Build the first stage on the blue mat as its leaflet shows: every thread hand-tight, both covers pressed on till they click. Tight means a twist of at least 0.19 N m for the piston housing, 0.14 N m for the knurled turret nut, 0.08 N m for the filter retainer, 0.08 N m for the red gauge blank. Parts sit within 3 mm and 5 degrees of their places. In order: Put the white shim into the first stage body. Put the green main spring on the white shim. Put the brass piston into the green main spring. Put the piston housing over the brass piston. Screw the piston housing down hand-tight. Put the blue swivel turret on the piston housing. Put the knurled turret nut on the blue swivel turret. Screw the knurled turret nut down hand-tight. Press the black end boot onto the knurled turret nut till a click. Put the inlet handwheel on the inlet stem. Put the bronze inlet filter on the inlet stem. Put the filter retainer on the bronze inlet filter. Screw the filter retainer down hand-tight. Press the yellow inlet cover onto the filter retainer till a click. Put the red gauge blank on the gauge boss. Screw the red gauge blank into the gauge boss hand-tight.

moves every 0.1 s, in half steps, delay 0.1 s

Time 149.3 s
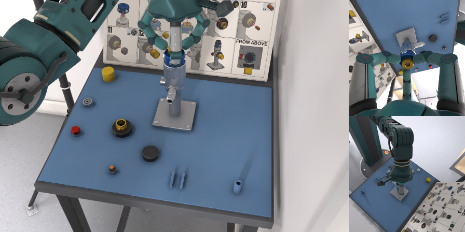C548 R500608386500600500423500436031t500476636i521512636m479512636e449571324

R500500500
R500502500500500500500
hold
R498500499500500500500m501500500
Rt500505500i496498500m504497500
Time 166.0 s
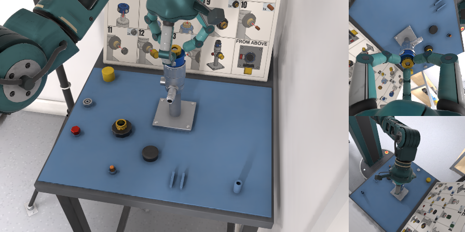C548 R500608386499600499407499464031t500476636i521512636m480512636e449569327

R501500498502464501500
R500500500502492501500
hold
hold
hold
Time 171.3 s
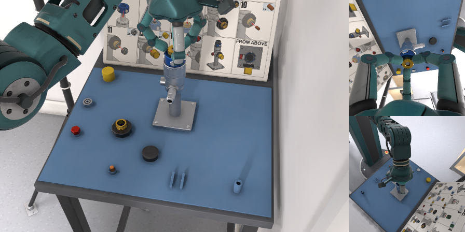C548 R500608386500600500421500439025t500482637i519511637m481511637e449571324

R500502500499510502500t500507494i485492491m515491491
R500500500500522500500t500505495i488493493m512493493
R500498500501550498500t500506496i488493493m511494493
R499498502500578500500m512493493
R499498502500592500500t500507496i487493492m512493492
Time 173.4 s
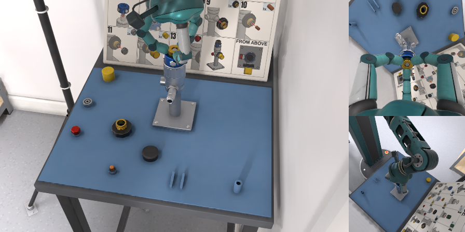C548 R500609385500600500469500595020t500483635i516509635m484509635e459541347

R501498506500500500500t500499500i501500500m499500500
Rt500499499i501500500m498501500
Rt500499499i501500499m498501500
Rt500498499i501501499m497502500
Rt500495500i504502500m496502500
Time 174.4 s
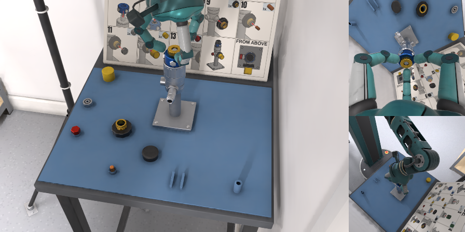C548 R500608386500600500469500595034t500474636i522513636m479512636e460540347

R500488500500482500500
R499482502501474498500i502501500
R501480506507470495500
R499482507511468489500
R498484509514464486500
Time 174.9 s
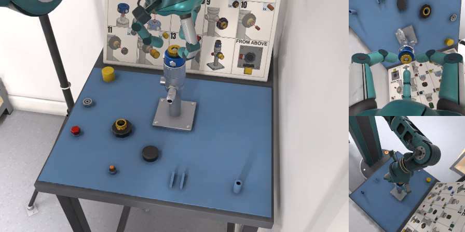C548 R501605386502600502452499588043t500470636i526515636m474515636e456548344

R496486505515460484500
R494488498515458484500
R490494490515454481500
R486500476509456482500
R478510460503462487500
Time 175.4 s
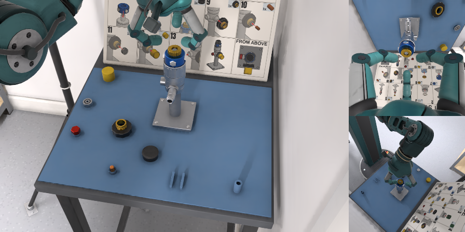C548 R500601387512597519422498563043t500470636i526515636m474515636e447566333

R473524443499470492500
R471540431495478493500
R470556425489490501500
R473572425481504511500
R478586434479514517500
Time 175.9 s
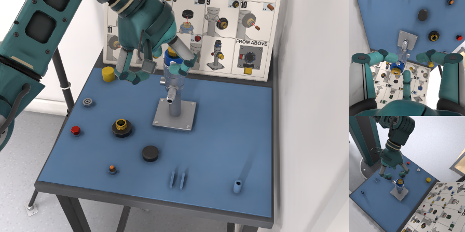C548 R492611369513598518410505542043t500470636i526515636m474515636e437581313

R485600448479520519500
R490604464482520516500
R495600478486516512500
R497584488492510507500
R498560493
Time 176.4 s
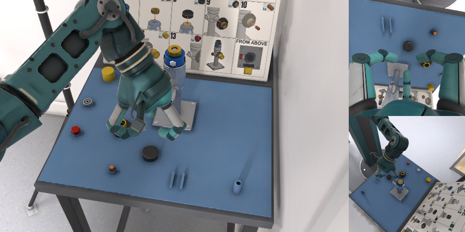C548 R488635358501600502416500555043t500470636i526515636m474515636e437582312

R498538499
R500522500500500500500
R499510502
hold
R500502500
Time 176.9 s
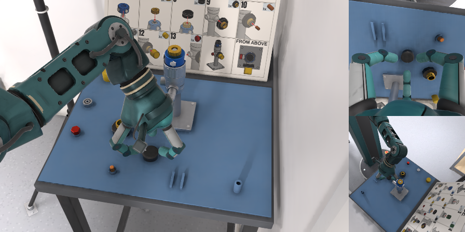C548 R488646358500600500417500556043t500470636i526515636m474515636e438581312

hold
hold
R500510500
R500520500
R500522500
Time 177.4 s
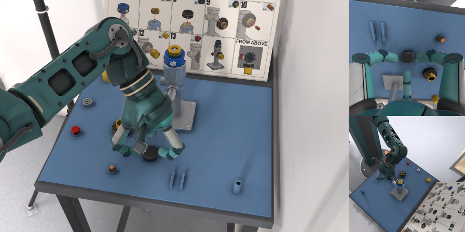C548 R488647357500600500417500556043t500470636i526515636m474515636e438581312

R500520500
R498518499
R498514499
R500508500
hold
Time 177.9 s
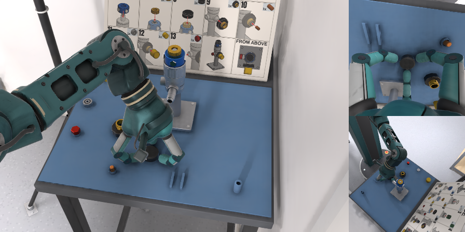C548 R488652357500600500417500556043t500470636i526515636m474515636e438581313

hold
Rt500504500i498499500m502499500
Rt500506500i496498500m504498500
hold
Ri496498500m504498500
Rt500502500i496498500m504498500
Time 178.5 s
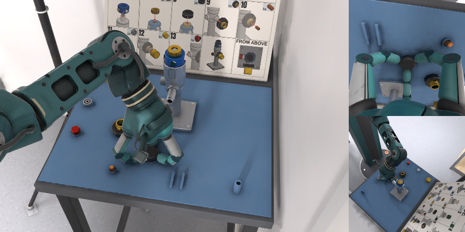C548 R488652357500600500417500556036t500475636i523514636m477513636e438581313

Ri496498500m504498500
Rt500500501i501500500m500500501
Rt500500499i497498498m502499498
Rt500503498i494496496m506497496
Rt500505497i491495495m509495495
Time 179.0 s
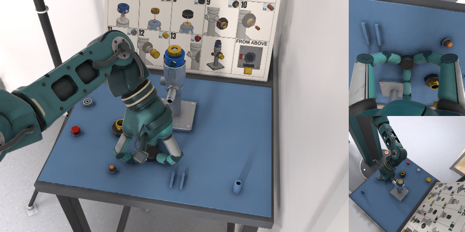C548 R488652357500600500417500556031t500476636i521512636m480512636e438581313

Rt500505497m508496496
hold
hold
R500486500t500508496i488493493m511493493
R500468500t500511493i484490489m516491489
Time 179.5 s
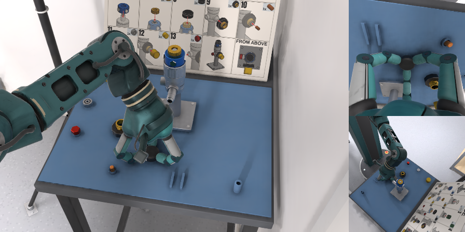C548 R488651357500600500417500556029t500477635i520511635m481511635e438581313

R502448501501500498500t500512493
R503428505504498495500
R512406514510492490500i484490489m516490489
R518392522518484484500
R525388533523476477500
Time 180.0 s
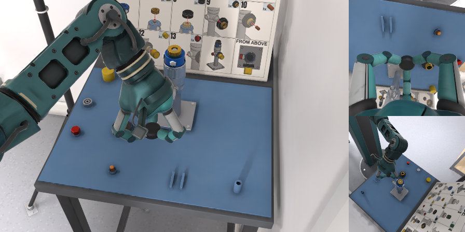C548 R490633360505600506415501553028t500478635i519511635m481511635e436582311

R529390544524468473500
R531398555515458474500
R529406566505450478500
R525420571491448485500
R518440568479450494500
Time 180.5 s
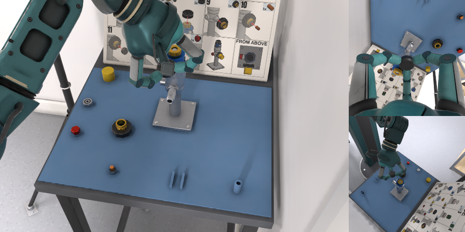C548 R498605374520595524403515520028t500478635i519511635m481511635e437582312

R512466556470456509500
R511488541467464520500
R509506525473478522500
R506516512482488516500
R503516505491494508500
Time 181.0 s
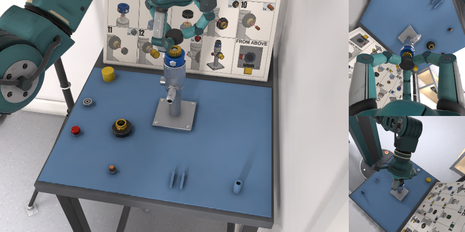C548 R500601385503600503401503485028t500478635i519511635m481511635e447569328

R500510503498498503500
R497506500
hold
hold
hold
R501508498
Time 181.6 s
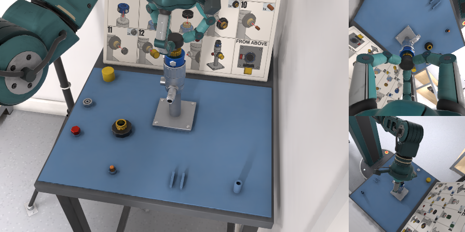C548 R500603385500600500401500483028t500478635i519511635m481511635e449567330

R500516497i484490489m516490489
R500518497i484490489m515490489
R500516500i484490489m515489489
R500514500i484490489m515489489
R500514500i484490489m515489489
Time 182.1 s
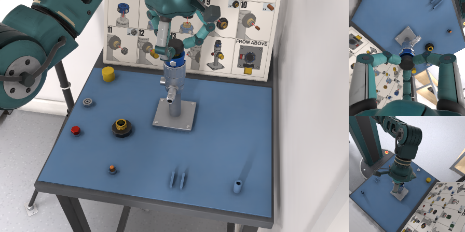C548 R500606385500600500401500483028t500478635i519511635m481511635e448568329

R500512500i484490489m515489489
R500510500i484490489m515489489
Ri484490489m515489489
Ri485490489m515489489
R501504498i485490489m515489489
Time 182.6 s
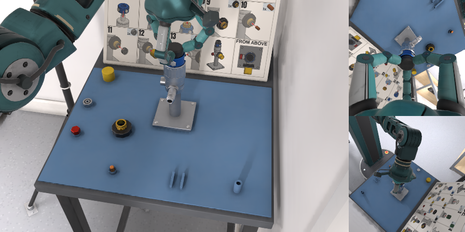C548 R500608385501600501401501483028t500478635i519511635m481511635e448569329

R501502498i485489489m515489489
R501498498i485489489m515489489
R501496498i485489489m515489489
Ri485489489m515489489
Ri485489489m515489489
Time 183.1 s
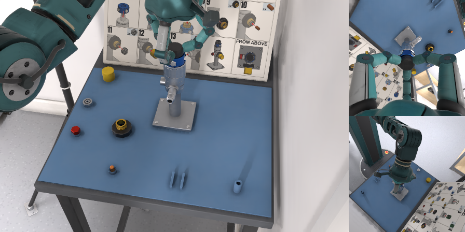C548 R500608385500600500401500483028t500478635i519511635m481511635e448569329

Ri485489489m515489489
R501496498i485489489m515489489
Rt500508495i488492492m512491492
R500498500500498500500t500503499i496497498m504497498
R502500501t500499500i501500500m500500501
Rt500499500m499501500
Rt500498499i501501499m499501499
Rt500498499i501501499m498501499
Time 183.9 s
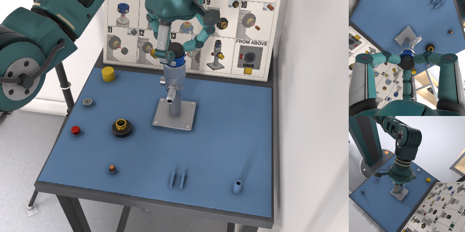C548 R500608385500600500402500482032t500476635i521512636m479512636e448569329

Rt500495500i505503500m496503500
Rt500495501i505503500m495503500
Ri504502501m496502501
R498498499t500498501
R498490499
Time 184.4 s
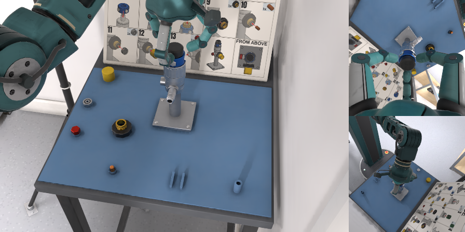C548 R500608385500600500402500482043t500470636i526515636m474515636e448569329

R497480500
R492478504505498497500
R483482505511498493500
R464488507522496485500
R443494508531492476500
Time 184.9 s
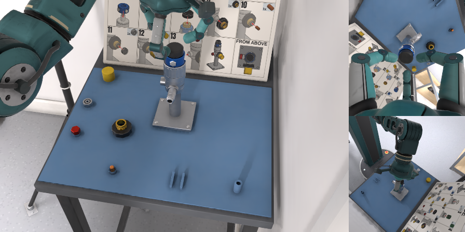C548 R498603386504600506402505481044t500469636i526515636m474515636e447570328

R424514499529486477500
R417536488519480482500
R424562473503474490500
R436580462490470497500
R454592458476470511500
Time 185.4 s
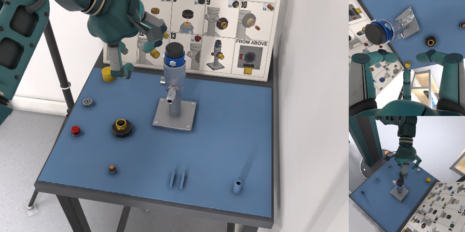C548 R479612383517596524409524467044t500469636i526515636m474515636e430584309

R469596458464474520500
R484596469467482520500
R491592483478488515500
R495572491488494509500
R497548495
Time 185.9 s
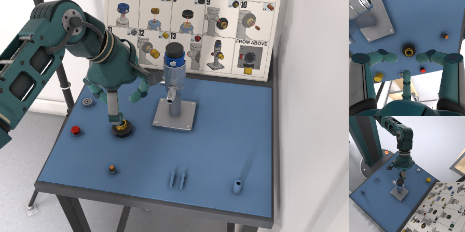C548 R472637375500600501415501447044t500469636i526515636m474515636e429585305

R500528497500500500500
R501516498
hold
hold
R500500500
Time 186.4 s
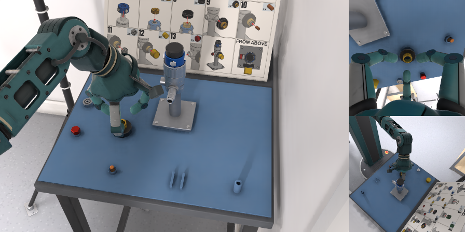C548 R472643374500600500415500447044t500469636i526515636m474515636e429585305

hold
R498502499i498499500m502499500
R497510500t500503500i496498500m504498500
R497520500i496498500
R499522502t500501500i499500500m501500500
R500522500t500504499i496497498m504497498
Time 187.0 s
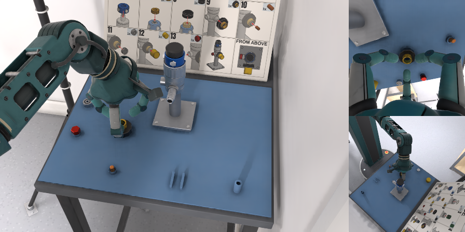C548 R472645374500600500415500447038t500472636i523514636m477513636e429585305

R500518500t500501500i498499500m501499500
R500514500t500501500i498499499m502499499
Rt500504498i494496497m506496497
R500502500t500501500i499500500m501500500
Rt500503499i496498499m504498499
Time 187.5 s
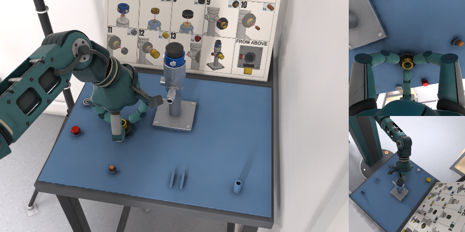C548 R472649374500600500415500447031t500474635i520511635m480511635e429585305

Rt500499501i504502502m496502502
Rt500501501i500500502m500500502
Rt500504502i498499502m502499502
Rt500505501
Rt500505500i496498500m504498500
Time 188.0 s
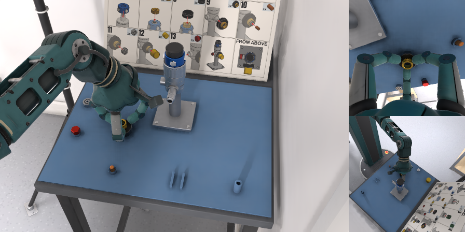C548 R472649374500600500415500447026t500478637i518510636m482510636e429585305

Rt500505500i496497500m504497500
Ri499500500m504497500
Rt500504500m500500499
Rt500500499i497498498m503498498
Rt500502497i494496496m505497496
Rt500503497i491495495m508496495
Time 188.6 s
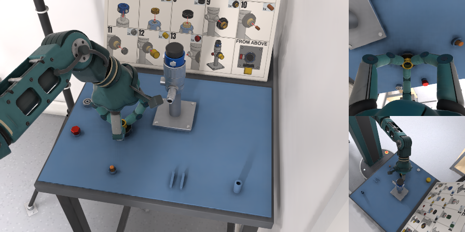C548 R472649374500600500415500447019t500483637i516509637m484509637e429585305

Ri492496495
Ri493496496
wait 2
R500488500
R500476500502502501500
R501468496508510509500
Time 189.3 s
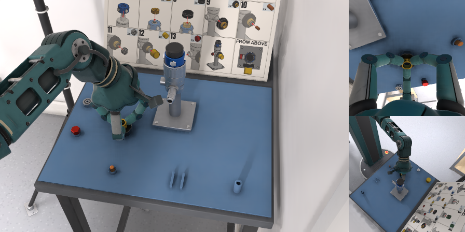C548 R472648374500600500415500447017t500483636i515509636m485508636e429585305

R500466487516520515500
R503466480525528523500
R507468475532536530500
R512472472536540536500
R515476471536540536500
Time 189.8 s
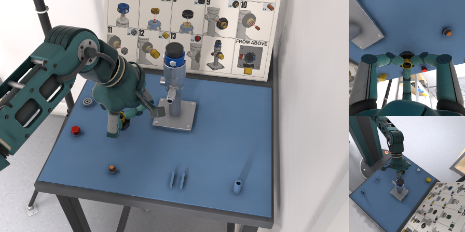C548 R472639371483596524406491468017t500483636i515509636m485508636e428587296

R518478471536538536500
R520482472536538536500
R522486472536538536500
R524486473536538536500
R525488474536540536500
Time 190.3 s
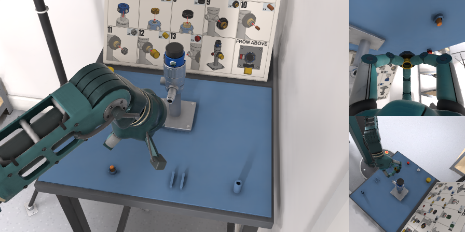C548 R476634365470576558406468493017t500483636i515509636m485508636e426589288

R526492477534540537500
R528494481534540537500
R528494487536540536500
R529496490534540534500
R529496492533540536500
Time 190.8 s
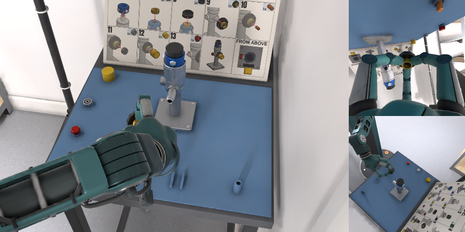C548 R484630360478541588423437510017t500483636i515509636m485508636e423589284

R530496498533540536500
R532496505533538536500
R532496515528536535500
R528496522525534533500
R520496526519526525500
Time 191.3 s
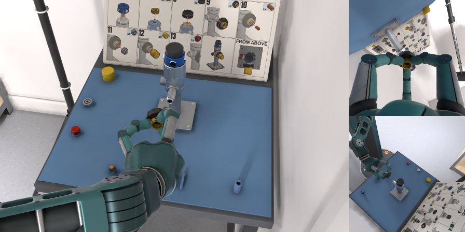C548 R493628361504509600453412510017t500483636i515509636m485508636e423589284

R511496524512516514500
R506498518505508507500
R503500510
R502500504
hold
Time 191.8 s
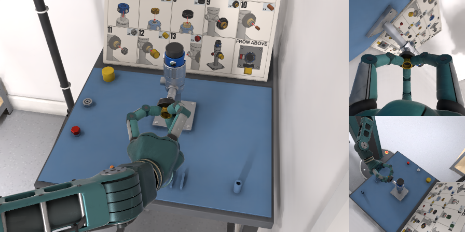C548 R497627366518500598466406506017t500483636i515509636m485508636e424589285

hold
hold
R500498510
R502498520
R503498525
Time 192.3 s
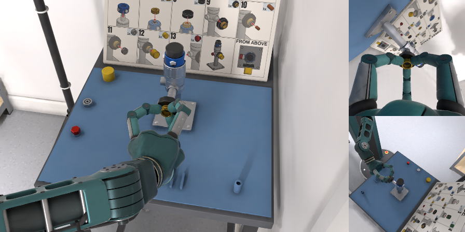C548 R497627368517500598466406506017t500483636i515509636m485508636e424589285

R505500527
R505502527
R506500528
R504498524
R502500520
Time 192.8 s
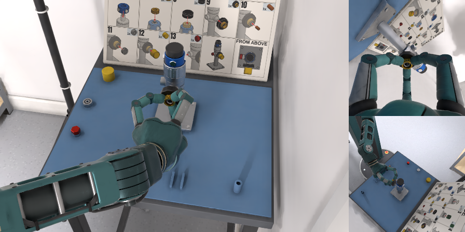C548 R498627375517500598466406506017t500483636i515509636m485508636e428588288

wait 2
Rt500503498i495497497m505497497
R500500503t500501499i498499499m502499499
Rt500499500i501500500m499500500
Rt500499500m499501500
Rt500498500i502501500m498501500
Rt500497500i502501500m498501500
Rt500494501i505503500m495503500
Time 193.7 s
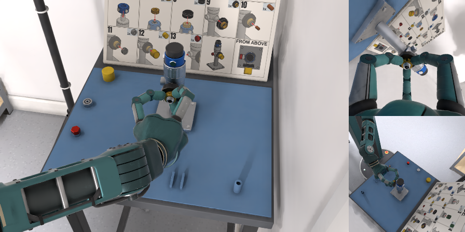C548 R498627376517500598466406506021t500481635i516509635m484509636e429588289

Rt500493501i506504501m494504501
Rt500493501i506504501m494504501
R500500500i505503501m495503501
R499500492t500496501
R496500482t500499501i502501501m499501501
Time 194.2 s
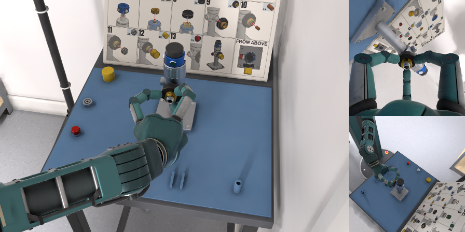C548 R498627376517500598466406506035t500474636i522513636m478513636e429588289

R494500475498498499500t500502500i499499500m501499500
R491498475497494495500t500503500i498499500m502499500
R487498474488482486500i498499500m502499500
R484496475480472477500
R480496474472464468500
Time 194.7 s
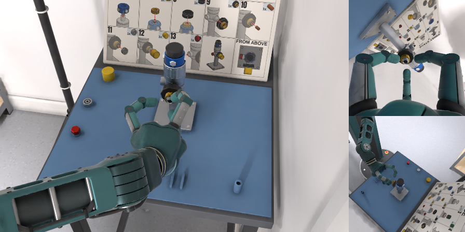C548 R496627370511504599461408508035t500475637i522513636m478513636e427589286

R475498473467458464500
R471498472466456463500
R471496472466458463500
R471498475464458461500
R471500479464458461500
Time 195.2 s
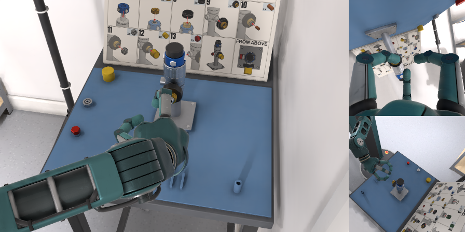C548 R489627363481534592430430512034t500475637i522513636m478513636e427589286

R469502481464458461500
R469504481461460462500
R471506482461460462500
R468508482461460462500
R467512484460462463500
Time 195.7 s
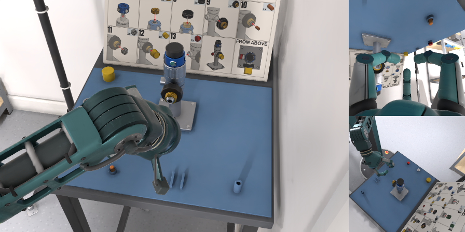C548 R480629356471575559406466497034t500475637i522513636m478513636e424589286

R467516484460464463500
R468522485460464463500
R471528485460464466500
R476536486462466467500
R479540488467468471500
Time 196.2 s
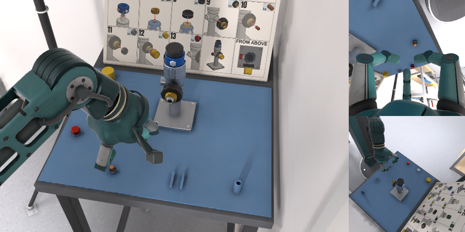C548 R472635351485596522404491475034t500475637i522513636m478513636e421589285

R486538492475474480500
R492532494484484488500
R498522496492492494500
R500514497
R500506500
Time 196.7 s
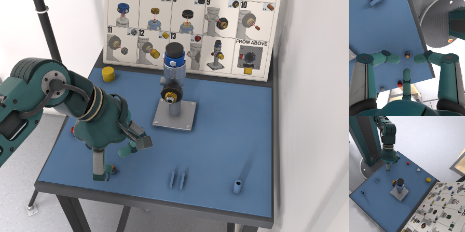C548 R470644348500600500410500457034t500475637i522513636m478513636e419589284

R500502500500500500500
hold
hold
R499510502t500502500i498499500m502499500
R499520502t500504500i496498500m504498500
R498524499i496498500m504497500
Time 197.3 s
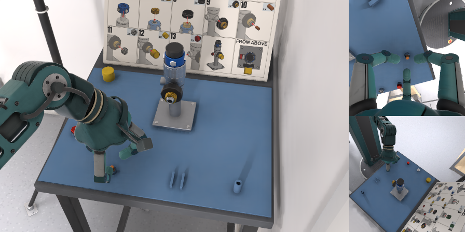C548 R470645348500600500410500457033t500475637i522513636m479512636e419589284

R500522500503500500500t500504500i496498500m504497500
R500518500t500503500i496498500m504498500
R500514500t500503500
Rt500501499i498499499m503499499
R500502500t500501500i499499500m501500500
